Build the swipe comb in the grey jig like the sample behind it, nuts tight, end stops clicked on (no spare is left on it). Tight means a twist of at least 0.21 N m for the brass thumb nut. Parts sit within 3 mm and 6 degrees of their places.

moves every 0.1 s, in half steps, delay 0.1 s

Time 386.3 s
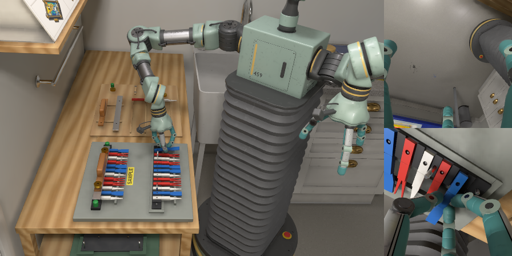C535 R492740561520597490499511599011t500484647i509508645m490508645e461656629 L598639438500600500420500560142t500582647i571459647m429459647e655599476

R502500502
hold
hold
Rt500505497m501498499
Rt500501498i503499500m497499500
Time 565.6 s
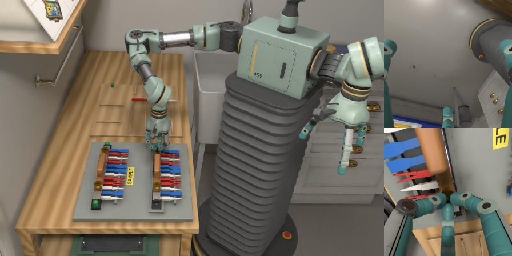C535 R485732550500600501417499555007t500489647i510506647m491506647e460652612 L598639438500600500420500560142t500582647i571459647m429459647e655599476

R500496502500332498500
R500498502500334500500
R500498502500334500500
R500498502500334500500
R500498502500340500500
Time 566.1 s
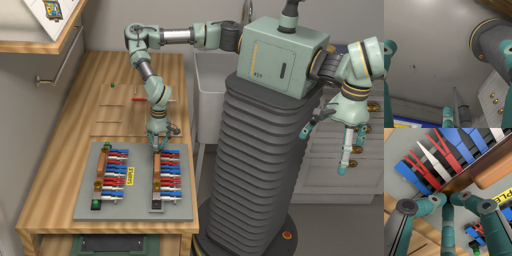C535 R485732550500600500412500452007t500489647i510506647m491506647e460645610 L598639438500600500420500560142t500582647i571459647m429459647e655599476

R500498502500382500500
R500498502500428500500
hold
hold
hold
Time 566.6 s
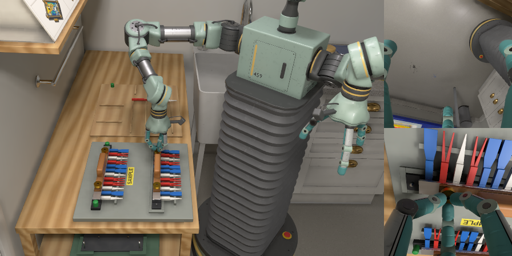C535 R485732550500600500467500406007t500489647i510506647m491506647e460641608 L598639438500600500420500560142t500582647i571459647m429459647e655599476

hold
R502504502
R502508502500508500500
R502510502500546500500
R502506502500590500500
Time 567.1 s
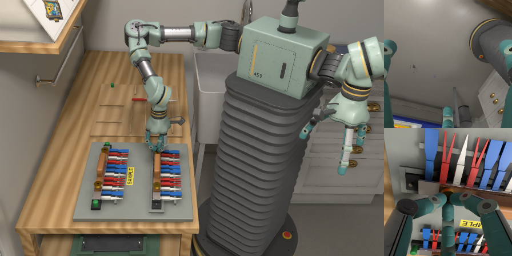C535 R485733550500600500467500406006t500489647i510506647m491505647e460642608 L598639438500600500420500560142t500582647i571459647m429459647e655599476

R503504504500626500500
R503504504500646500500m499500500e500532510
R503504504500652500500
R503504504500656500500
R501504504500656500500
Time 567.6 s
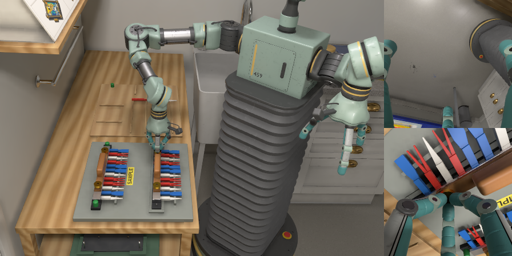C535 R485733550500600500409500458005t500490646i510505646m491506646e460646610 L598638438500600500420500560142t500582647i571459647m429459647e655599476

R501504504500656500500
R501504504500656500500m498499501
R501504504500658500500i500501501
R501504504500658502500
R501504504500658502500t500498501
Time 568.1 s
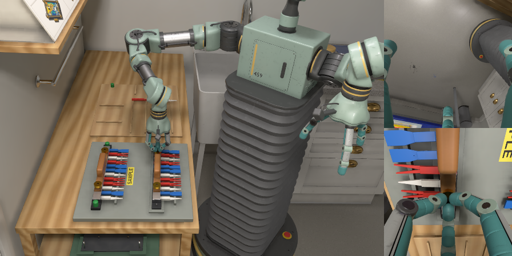C535 R485733550500600500416500555005t500490646i510505646m491506646e460652612 L598639438500600500420500560142t500582647i571459647m429459647e655599476

R503504504500656502500i500501501
R503504504500656500500m497499501
R503506504500656500500i500502501e505532505
R503506504500656500500
R501506504500656500500
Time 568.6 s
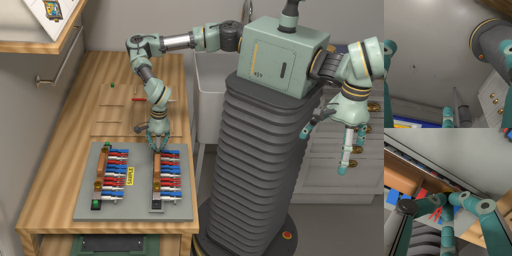C535 R485733550500600500502500600005t500489646i509504647m491505646e461658615 L598639438500600500420500560142t500582647i571459647m429459647e655599476

R503506504500656500500i500503501
R503506504500658500500
R503506504500658500500t500498501m498500501
R503506504500658500500
R502506502500656500500i500504501
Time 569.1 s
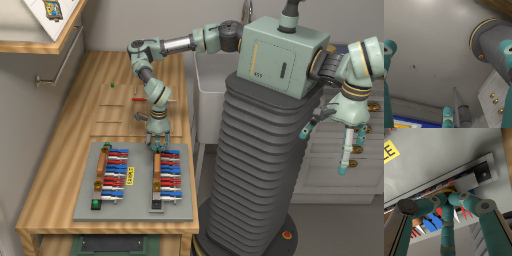C535 R485733550500600500586500551005t500489646i509504647m491505646e462664616 L598639438500600500420500560142t500582647i571459647m429459647e655599476

R502506502500656500500
R500506502500656500500
R500506502500656500500m497501501
R500506502500656500500i501505501
R500506502500658500500
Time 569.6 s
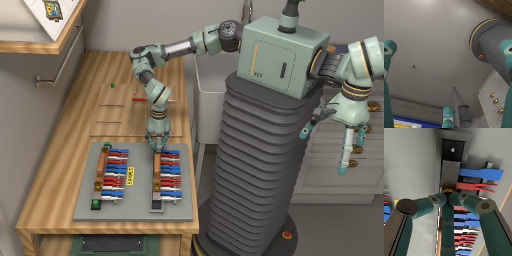C535 R485733550500600500589500455005t500489646i509505647m491505646e464672618 L598638438500600500420500560142t500582647i571459647m429459647e655599476

R500506502500650500500
R503506504500612500500
R503506504500568500500
hold
Rm498501501
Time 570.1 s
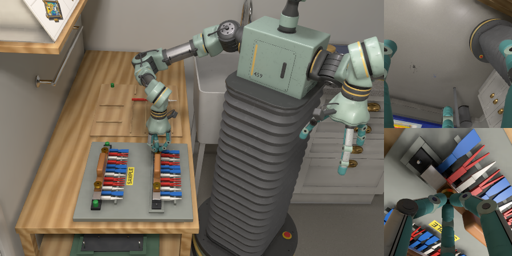C535 R485733550500600500533500405006t500489646i509506646m490505646e467678618 L598639438500600500420500560142t500582647i571459647m429459647e655599476

hold
hold
R502498502i502502501
R500492502500492500500
R500490502500452500500
R501492504500404500500t500498501m499501501
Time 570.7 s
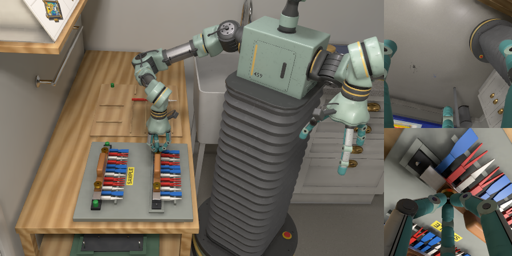C535 R485733550500600500530500405007t500489647i509507647m490506647e467679618 L598639438500600500420500560142t500582647i571459647m429459647e655599476

R501492504500366500500t500501500i500498500m501500500
R503496504500344500500
R502496502500338500500i499498499m502499499
R500498502500334500500t500501499
R500498502500334500500
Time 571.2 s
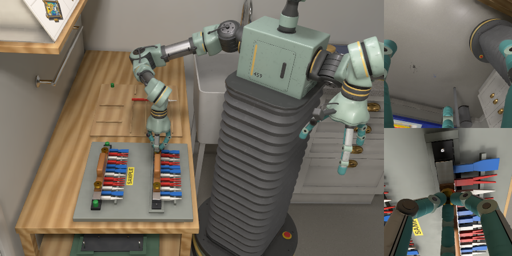C535 R485732550500600500589500453008t500489647i510506647m490506647e464672618 L598638438500600500420500560142t500582647i571459647m429459647e655599476

R500498502500334498500
R500496502500334498500
R500496502500334500500
R500496502500334500500
R500498502500332500500
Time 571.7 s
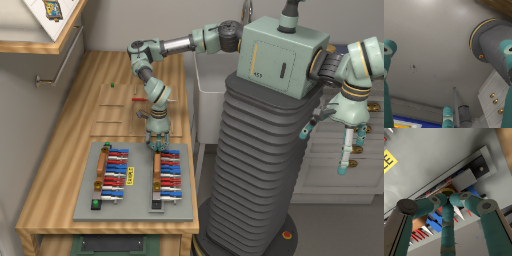C535 R485732550500600500583500556006t500489646i510506646m490505647e462664617 L598639438500600500420500560142t500582647i571459647m429459647e655599476

R502498502500332500500
R500498500500332500500
R502498502500334500500
R500496502500334500500
R500498502500334500500
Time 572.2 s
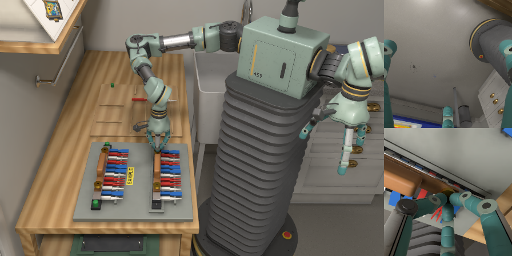C535 R485732550500600500488500599006t500489646i510506646m490505647e461658615 L598639438500600500420500560142t500582647i571459647m429459647e655599476

R500496502500334498500
R502498502500334498500
R502498502500334500500
R502498502500332500500e498462478
R500498502500332500500
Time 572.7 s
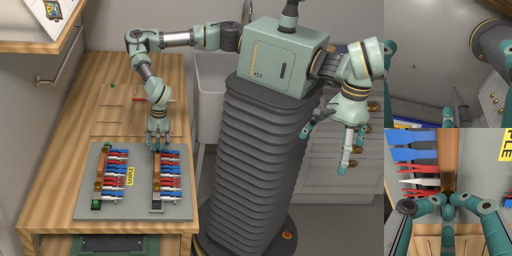C535 R485732550500600500407500536006t500489646i510506646m490505647e460651613 L598639438500600500420500560142t500582647i571459647m429459647e655599476

R500496502500332500500
R500496502500334500500
R500496502500334500500
R500498502502342500500
R500498502502382500500
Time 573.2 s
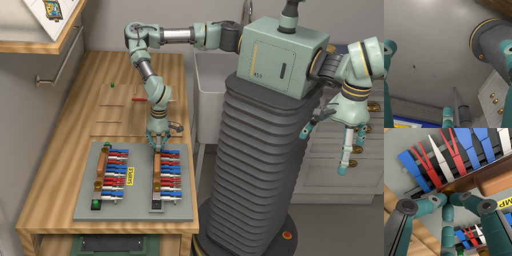C535 R485732550500600500425500434006t500489646i510506646m490505647e460644610 L598639438500600500420500560142t500582647i571459647m429459647e655599476

R500498502500428500500
hold
hold
hold
hold
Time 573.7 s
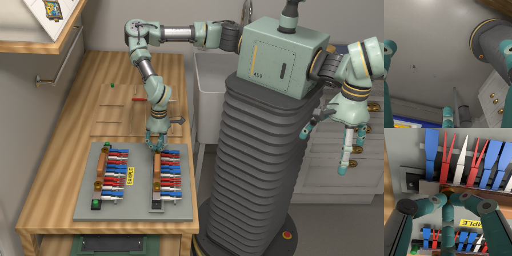C535 R485732550500600500468500405006t500489646i510506646m490505647e460641608 L598639438500600500420500560142t500582647i571459647m429459647e655599476

R502506502
R502512502500508500500
R502512502500546500500
R500508502500590500500
R500506502500626500500
